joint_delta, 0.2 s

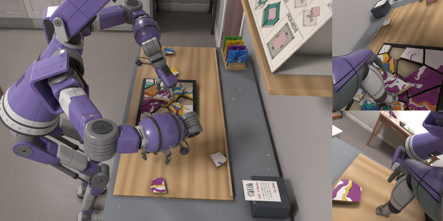R joints 137 75 -117 95 119 -107 -138, 352 -394 67, -3 2 -100, -92 38 4, 45, tips 15 5 125, 15 88 126, 6 43 74, -10 40 66. L joints 120 27 -94 114 67 -61 41, 454 -53 71, -6 8 -100, -61 78 10, 39, tips 15 -10 124, 15 -84 125, 6 -45 63, -10 -42 56. Torso joints 361. Base. Camera 247 -1088 986, 14 71 -69, 98 -20 0

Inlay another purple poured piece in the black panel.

R490531511448422457376499t500499500i500500500m500500500r500500500 L493415506467474464570485t500489499i501511499m500500500r500500500 B500500500
